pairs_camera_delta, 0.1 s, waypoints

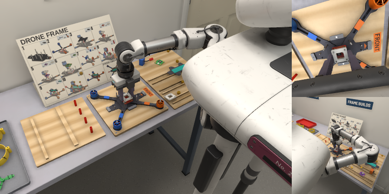R -85 -7 1072, -3 71 70, 82 -38 42, 40. Base. Camera 800, 2 -71 -70

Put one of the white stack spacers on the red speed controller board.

position x=+0 y=+7 z=+7 rotation rx=-0.3 ry=-0.4 rz=-0.5 grip=-8 | base forward=+0 left=+0 turn_left=+0.0
